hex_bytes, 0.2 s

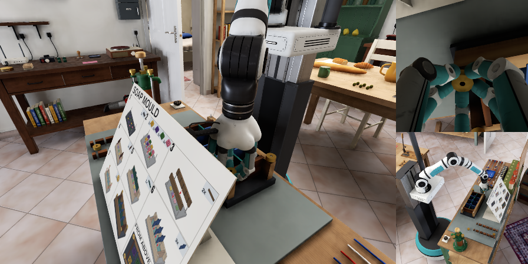R 77 323 357, 0 100 0, 60 0 80, 20, tips 0 -17 146, 18 -6 146, 11 15 147, -10 14 146, -17 -5 147. Base. Camera 441, 0 52 86, 100 0 0

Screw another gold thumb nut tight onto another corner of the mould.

7FE7FC814800800800F70800800800800800800800800800800800800800800800800800800
